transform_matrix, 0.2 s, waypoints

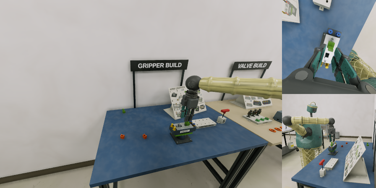R 649 -320 178, -1 0 -100, -98 -18 1, 28. Base. Camera 143 -5 560, 92 -3 -39, -3 -100 0
matrix: 0.182 -0.983 -0.007 0.649 -0.983 -0.182 0.001 -0.320 -0.003 0.007 -1.000 0.178; gripper: 0.028
base: 0.000 0.000 0.000

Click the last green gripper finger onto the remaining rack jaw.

matrix: 0.216 -0.976 -0.007 0.667 -0.976 -0.216 0.002 -0.292 -0.003 0.007 -1.000 0.201; gripper: 0.062
